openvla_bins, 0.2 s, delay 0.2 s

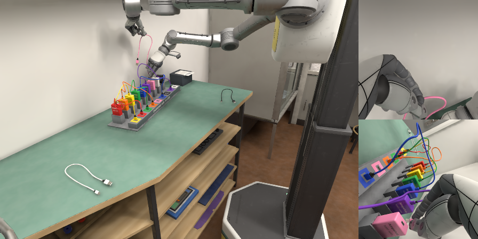R -170 -259 1359, -48 76 44, -31 33 -89, 0, tips 17 42 133, 18 57 136, 7 48 67, -11 46 60. L -196 -452 1240, 42 50 76, 74 29 -60, 0, tips 19 -47 124, 20 -57 125, 7 -48 68, -11 -46 60. Base. Camera 1373, -4 -88 -48

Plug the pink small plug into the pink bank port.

128 133 130 127 138 128 1 128 128 128 128 128 128 128 128 128 128 128 128 129 130 130 128 128 128 0 128 127 128 128 128 128 128 128 128 128 128 128 128 128 128
